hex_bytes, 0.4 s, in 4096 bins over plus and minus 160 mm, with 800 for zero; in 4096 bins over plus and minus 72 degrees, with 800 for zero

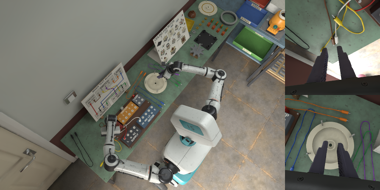R 215 1654 868, -38 91 18, 41 0 91, 23. L -165 1702 319, -12 87 -48, 97 20 13, 23. Base. Camera 1825, 4 92 39, 100 -5 0

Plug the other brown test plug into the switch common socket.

800800800800800800D109107D5AA07536D591FD16800800800
